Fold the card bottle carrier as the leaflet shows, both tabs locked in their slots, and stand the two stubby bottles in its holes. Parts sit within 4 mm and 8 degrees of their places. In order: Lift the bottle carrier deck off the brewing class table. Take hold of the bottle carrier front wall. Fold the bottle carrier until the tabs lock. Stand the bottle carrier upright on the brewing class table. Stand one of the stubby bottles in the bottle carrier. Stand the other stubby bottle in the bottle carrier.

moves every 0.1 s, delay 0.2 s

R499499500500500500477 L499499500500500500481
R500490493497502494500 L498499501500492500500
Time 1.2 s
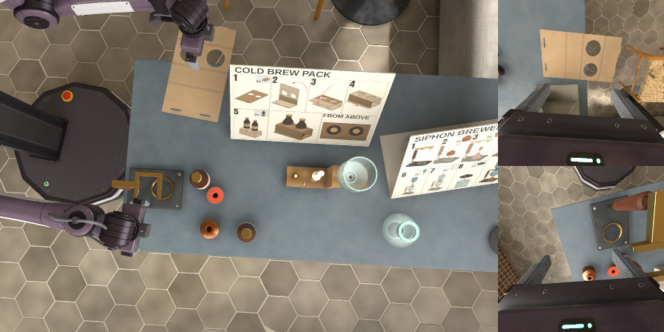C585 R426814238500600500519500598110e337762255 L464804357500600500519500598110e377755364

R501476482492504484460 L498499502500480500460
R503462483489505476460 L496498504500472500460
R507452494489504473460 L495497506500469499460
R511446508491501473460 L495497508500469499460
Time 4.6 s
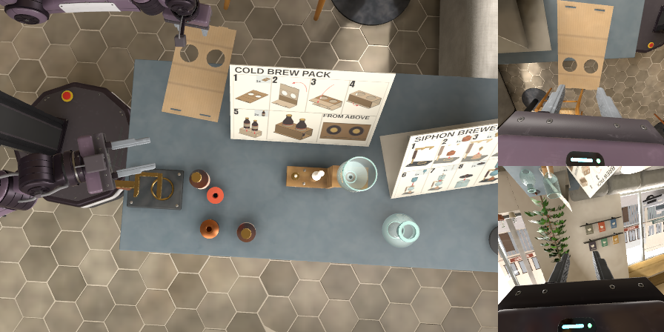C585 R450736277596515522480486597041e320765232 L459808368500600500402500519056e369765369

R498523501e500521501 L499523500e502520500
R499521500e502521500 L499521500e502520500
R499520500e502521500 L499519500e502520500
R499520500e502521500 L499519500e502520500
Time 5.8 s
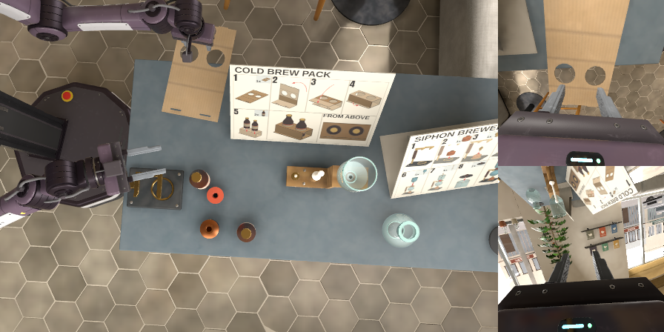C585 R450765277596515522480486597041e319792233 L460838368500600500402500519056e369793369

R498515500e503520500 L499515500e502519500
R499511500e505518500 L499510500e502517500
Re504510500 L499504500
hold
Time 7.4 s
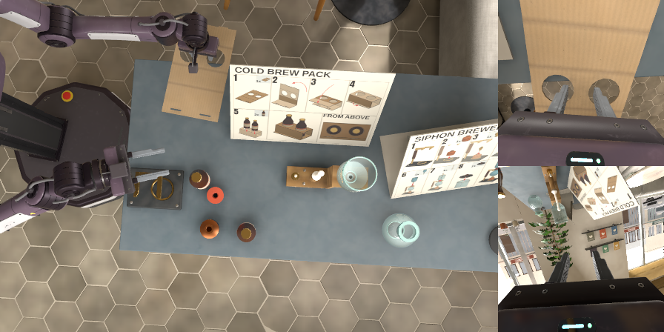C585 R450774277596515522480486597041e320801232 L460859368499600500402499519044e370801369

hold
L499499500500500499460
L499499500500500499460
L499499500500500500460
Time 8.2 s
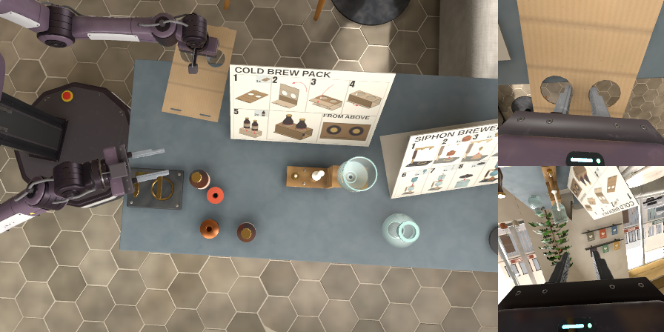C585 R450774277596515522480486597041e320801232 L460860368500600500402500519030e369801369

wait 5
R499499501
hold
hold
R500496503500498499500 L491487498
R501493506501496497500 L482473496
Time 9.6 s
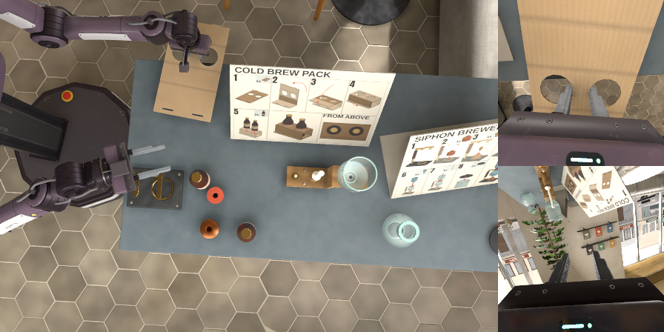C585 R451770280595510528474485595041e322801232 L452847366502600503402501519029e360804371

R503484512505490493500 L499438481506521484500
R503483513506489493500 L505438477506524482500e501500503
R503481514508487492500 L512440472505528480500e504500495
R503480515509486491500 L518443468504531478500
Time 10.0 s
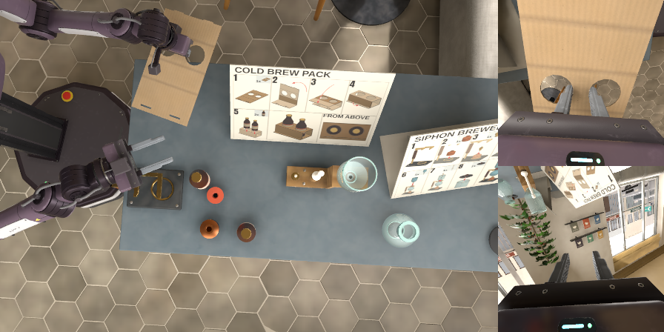C585 R452764285591498541460481590041e327800230 L450821359524597509412518544029e357804375

R502480516509485491500 L520448467503531476500
R502481516510484492500 L519454467503530475500
R501482515511483493500 L516459468503528474500
R500484514511482493500 L511463470504526472500
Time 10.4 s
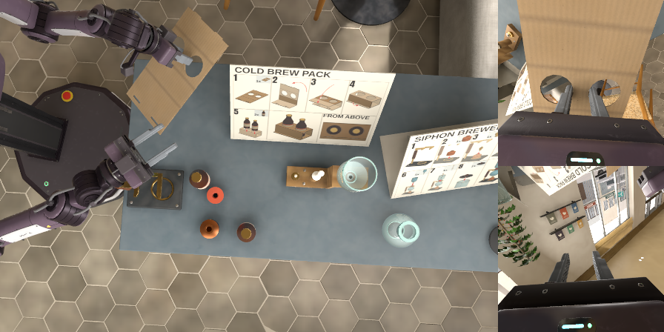C585 R454756292579481558439476576041e334799230 L458797345556582496450538578029e358805370

R500486512511482494500 L503468474506522470500
R500487511511482494500 L495471476508519470500e491493566
R499490511510484495500 L488477480509515473500e497483576
R499493508508486497500 L483483483509511477500e506474572
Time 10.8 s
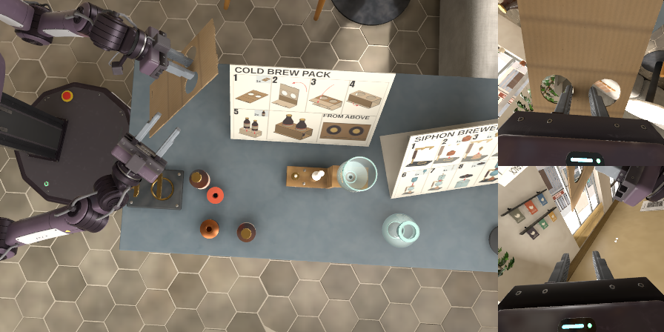C585 R455749297559462572419472552041e344798231 L462781332581554477500540592029e353804384

R498494505506489498500 L483489487508507482500e508477550
R498496502504494499500 L490495494504503490500
R499499499 L496499498
hold
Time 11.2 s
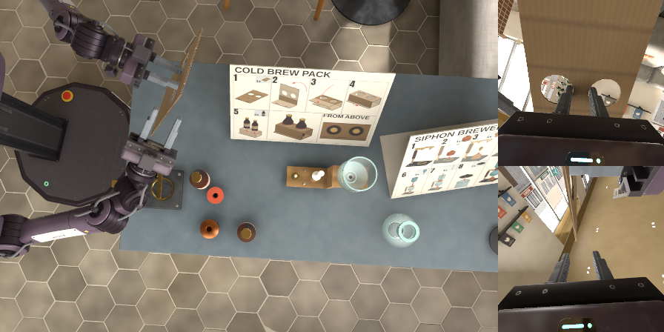C585 R455746301543452576410471532041e350796233 L456775325590531469525524594029e354795405

hold
hold
R503504515500500500487
R506507529500500500477
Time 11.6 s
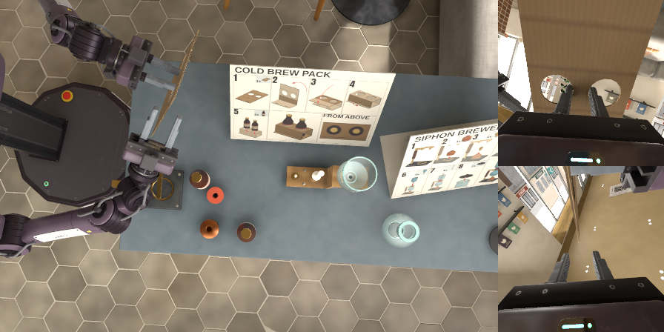C585 R455746300542451576410470531041e350796233 L456775325590530469525524594029e354795405

R507507531
R505505525
R502503513
R499500503
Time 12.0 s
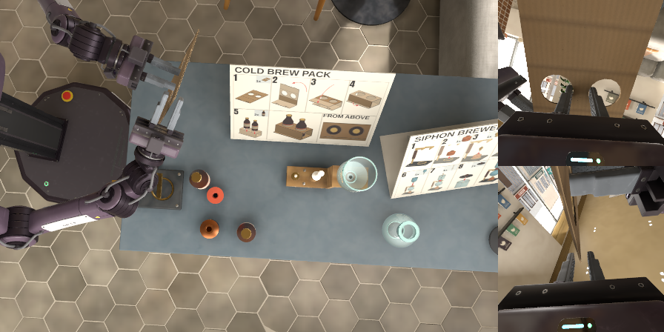C585 R458750313542451576410470531018e354796239 L456775325590530469525524594029e354795405

R498499499
R498499499500500500482 L498499499
hold
hold
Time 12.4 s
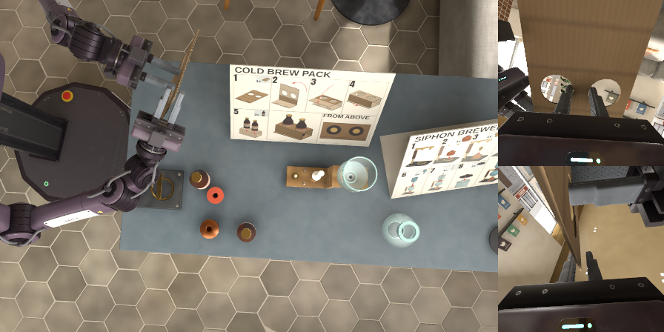C585 R458750313542451576410470531018e355796240 L456775325590530469525524594029e354795405

hold
hold
hold
hold
hold
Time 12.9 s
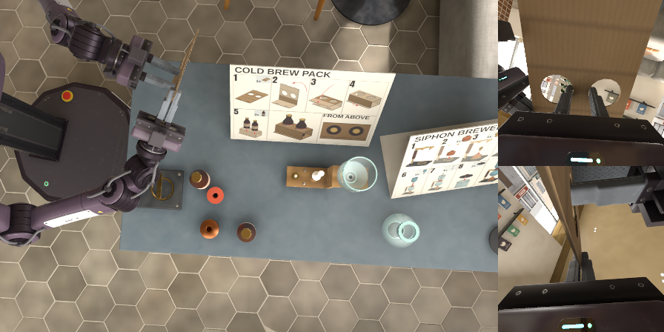C585 R458750313543451576410470531002e355796240 L456775325590530469525524594029e354795406

L499499499500500500513
hold
hold
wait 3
L491501504497500497500
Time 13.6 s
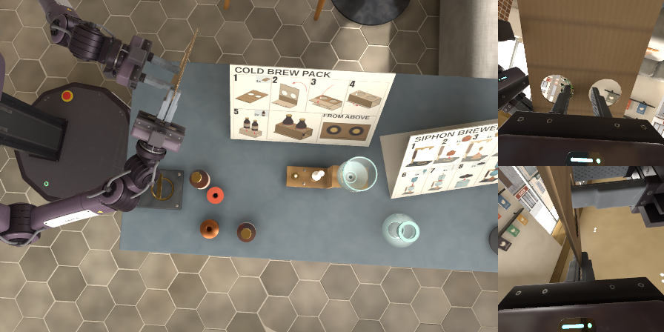C585 R458750314542451576410470531002e355796240 L456774325590530469525524594042e354795405

L478502512490500492500
L473508518484501488500
L477517520481503485500
L482525520480506483503
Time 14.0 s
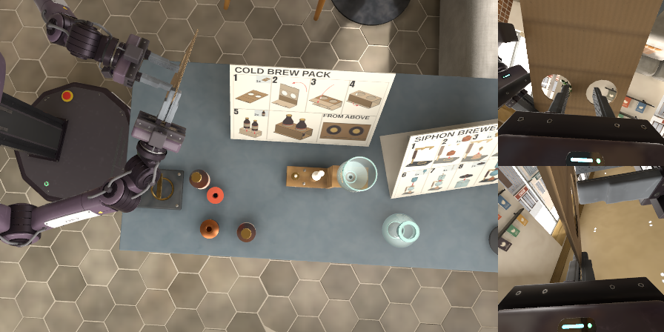C585 R458750313542451576410470531002e355796240 L450776328592520466527531591042e342790414

L488531520481510482500
L491536522482513482507e497488511
L493539525484517481500e508498504
L495539527487522481504
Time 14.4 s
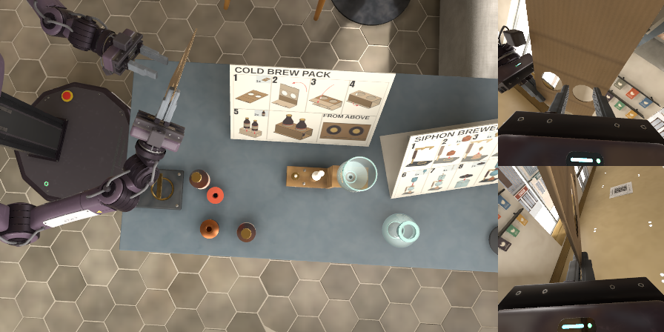C585 R458750314542451576410470531002e355796240 L443788338588485455547547575049e332781423

L498537524491526483500
L501533519495528485500
L502526511499530488500
L502520503503531490500
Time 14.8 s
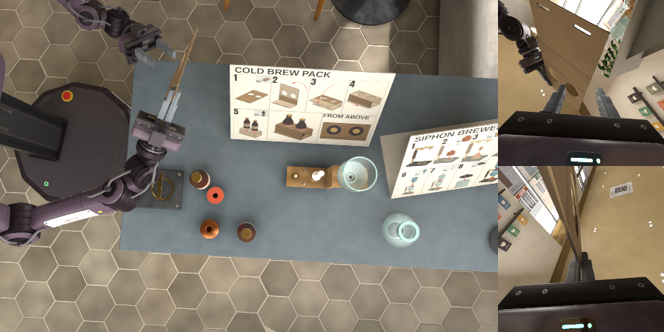C585 R458750314542451576410470531002e355796240 L442805349560456434579541545053e342786419

L504514498507531492500
L505510494509530494503
L505507492512528496500
L506506489515528498500
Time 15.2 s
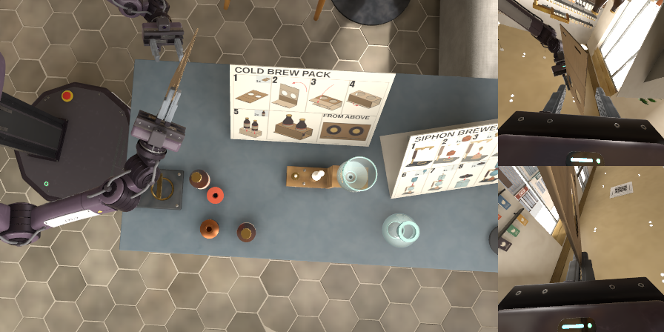C585 R458750314542451576410470531002e355796240 L444814350518454413596528505053e367784417

L503504483514524499486
L496500471511517499500
L491497464508510500466
L491492467504505500500
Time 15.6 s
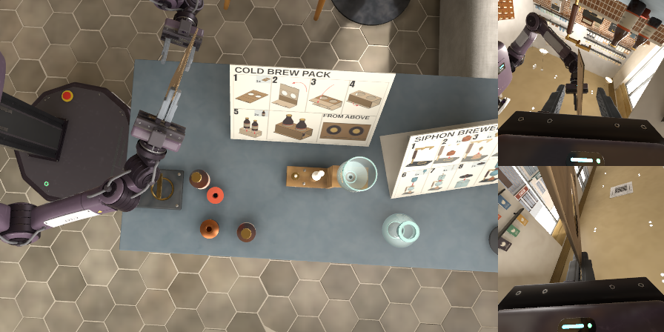C585 R458750314542451576410470531002e355796240 L446817344482471406592528474056e388774411

L493492478501502500460
L496496490501500500464
hold
hold
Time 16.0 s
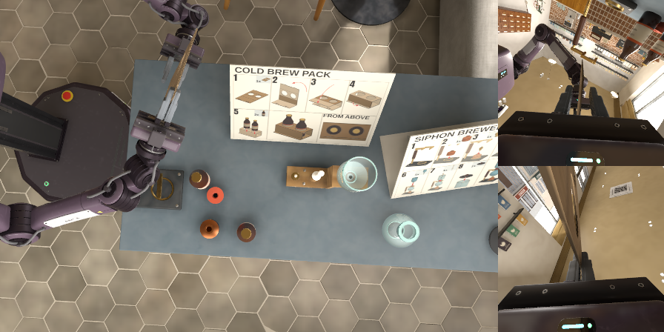C585 R458750314542451576410470531002e355796240 L443815333475476406590530469015e390772412

R499499499
hold
hold
hold
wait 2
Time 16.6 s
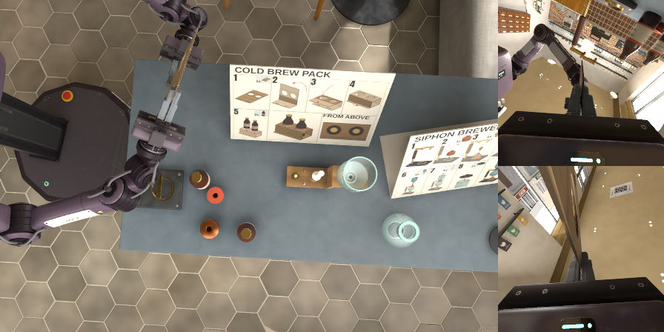C585 R458750314542451576410470531002e355796240 L443815333476477406590530469002e390772412

R498499498
L498499498
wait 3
R488505502496496485500 L496506500502502507500
R477511504492493470500 L493514499504504514500
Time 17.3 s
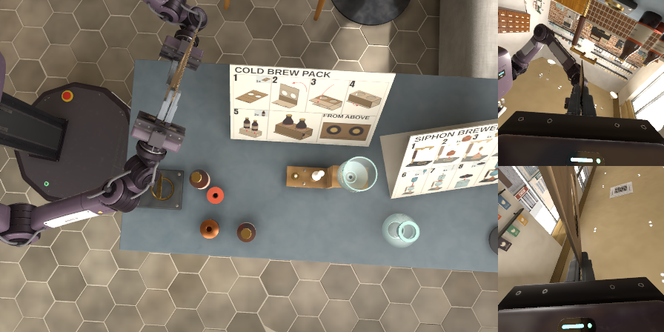C585 R458750313542451576410470531002e354796239 L443815332476477406590530469002e390772412

R473516504490491465500 L493515498505504517500
R473518503489491464500 L493513499505505517500
R473520503489491464500 L494511500506505517500
R473521503489491464500 L494509500506504518500
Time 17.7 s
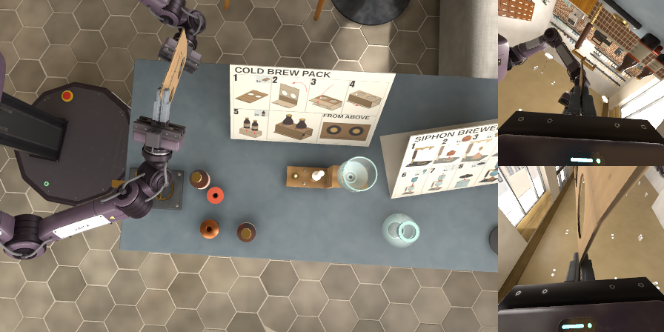C585 R448756316508449585404520521002e365786229 L441821332475476406578552466002e391774409

R474522502489491464500 L494506501506504518500
R475523501489491463500 L494505501506505517500
R477525501489492463500 L495503501506504517500
R478526501489492464500 L495502502506504518500
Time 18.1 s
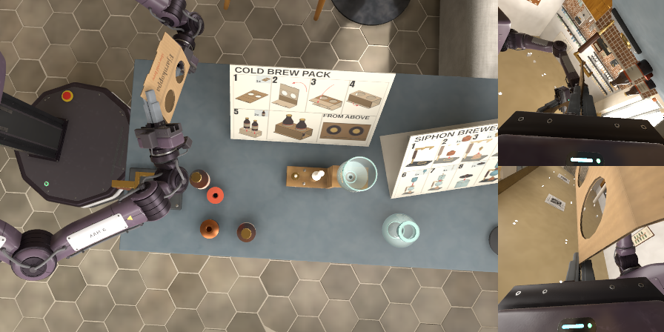C585 R437766317472467590427569503002e379766222 L439824333475476406559573465002e391775408

R479527500489492464500 L495501503506504518500
R480528499489491463500 L495500503506504518500
R482528499489492463500 L495498503506503518500
R484528499490492464500 L494496503505503518500
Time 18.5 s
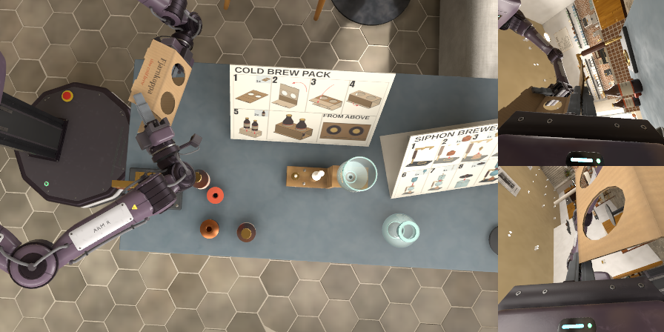C585 R429778317451501587474595484002e387745221 L437825334474476406535588468002e391774408

R486528498490492464500 L494495503505503518500e496499506
R488528498490492463500 L494495504505504518500e496498507
R489527498491492463500 L493494504505504518500e497497506
R491526497491492464500 L492493504505504518500
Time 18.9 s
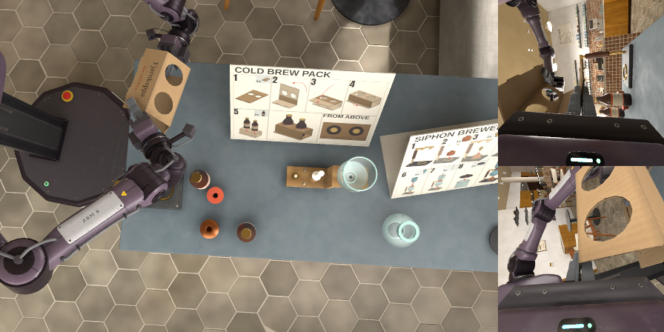C585 R423791316452541577529591470002e389726222 L435824336475476406509596473002e390772412

R493525497490491464500 L492493504505504517500
R494522497491492467500 L491493504505504518500
R496512498494495479500 L490491504507506522500
L491489503507507525500
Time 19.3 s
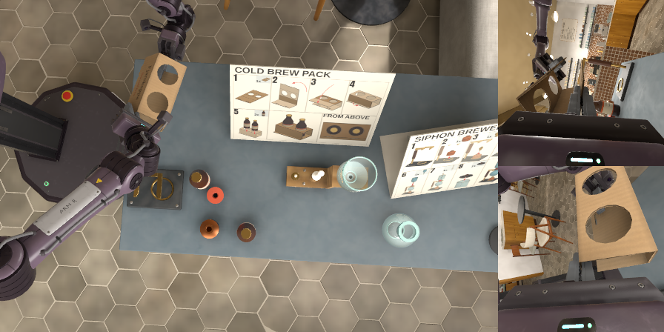C585 R420801315470569566570563466002e387714223 L432821339475476406485597479002e389771414

L494489502507506523500
L497490501506505519500
R499500500 L499492500504504513500
L498494500502502508500
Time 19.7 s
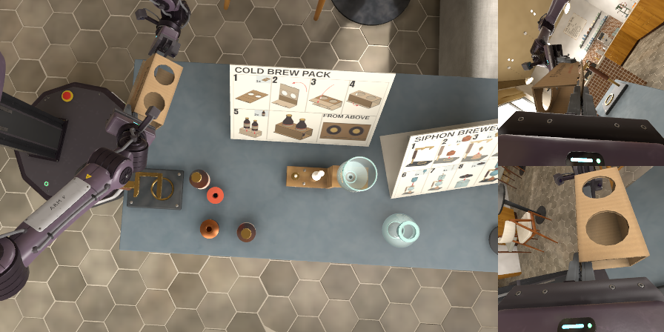C585 R420803315477574563578553467002e386710223 L430817341476477406449585492002e387768418

L497493500501501504500
L496493500
L496493499
L497495499
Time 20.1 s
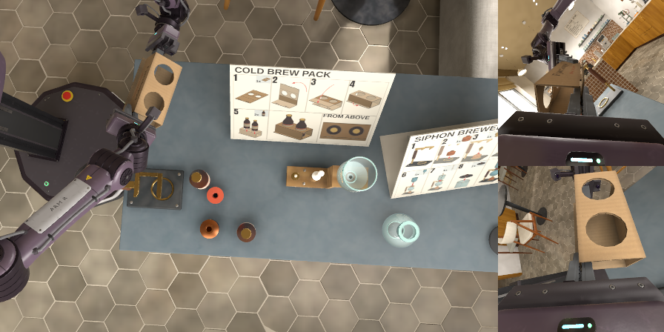C585 R420802315477573564578554467002e386710222 L429816341475478406443582496002e386767419

L499496498
L499497497498501501500
L497502497
L495506496499500500500
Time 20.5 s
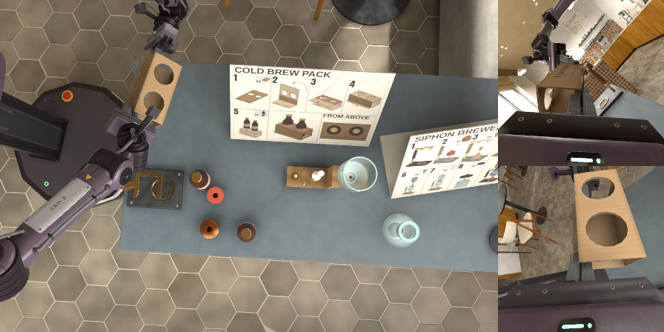C585 R420803315477573564578554467002e386710223 L429815341475478406442581496002e386767420

L496505497
R500499501500500499500 L497502498
hold
hold
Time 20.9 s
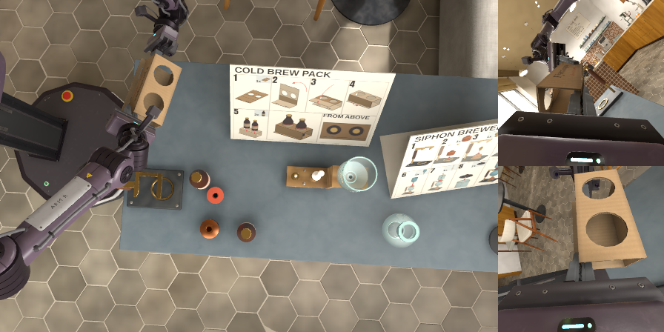C585 R419804315476574562578554466002e387709224 L428817341476476406442581494002e386768418

L497500498501500500522
hold
hold
hold
hold
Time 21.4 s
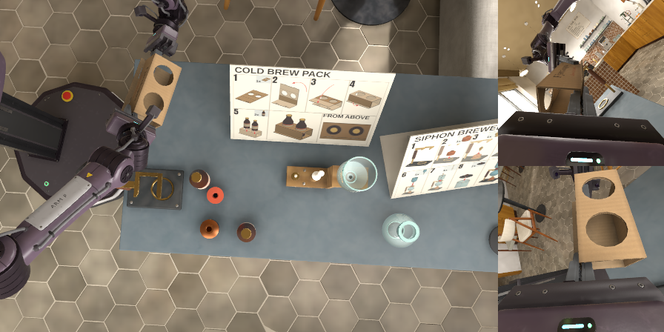C585 R420803315476574562578553467002e387709224 L428817341476476406442581494008e386768419

hold
L500500503
L506502518500500499500
R499501499500502499500 L511504533499500498532
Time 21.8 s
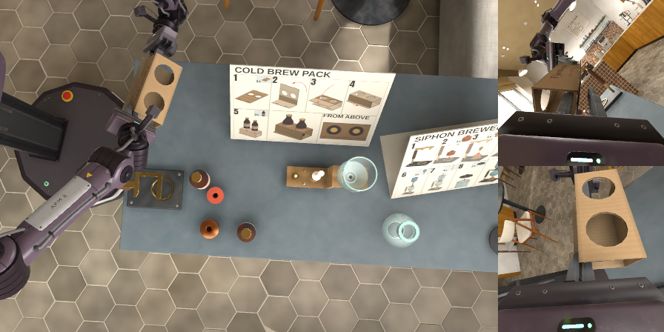C585 R420803315476574563578553466002e387709224 L428817341476477406442581495024e386768419

R502511500498511493500 L512506539
R504523503496520487500e496516486 L509507535
R503534508495524484500e501528490 L504503520
R501542512494525483500
